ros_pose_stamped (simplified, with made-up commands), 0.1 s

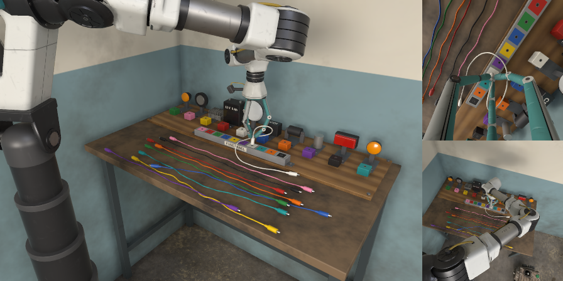R 490 -507 84, 0 0 -100, 88 -47 0, 10, tips 0 -12 198, 9 6 197, -12 5 199. Base. Camera -589 -516 608, 88 13 -46, 14 -99 -1
pose: {position: {x: 0.4899, y: -0.5074, z: 0.0838}, orientation: {x: 0.858, y: 0.513, z: -0.001, w: 0.000}}
gripper: {position: 0.0105}
thumb: {thumb_x: 0.0000, thumb_y: -0.0115, thumb_z: 0.1982}
index: {index_x: 0.0089, index_y: 0.0061, index_z: 0.1971}
middle: {middle_x: -0.0117, middle_y: 0.0046, middle_z: 0.1988}
base: {forward: 0.0000, left: 0.0000, turn_left: 0.000}

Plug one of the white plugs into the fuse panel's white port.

pose: {position: {x: 0.4897, y: -0.5076, z: 0.0837}, orientation: {x: 0.858, y: 0.513, z: -0.001, w: 0.000}}
gripper: {position: 0.0143}
thumb: {thumb_x: 0.0000, thumb_y: -0.0130, thumb_z: 0.1986}
index: {index_x: 0.0105, index_y: 0.0067, index_z: 0.1981}
middle: {middle_x: -0.0126, middle_y: 0.0062, middle_z: 0.1990}
base: {forward: 0.0000, left: 0.0001, turn_left: 0.000}
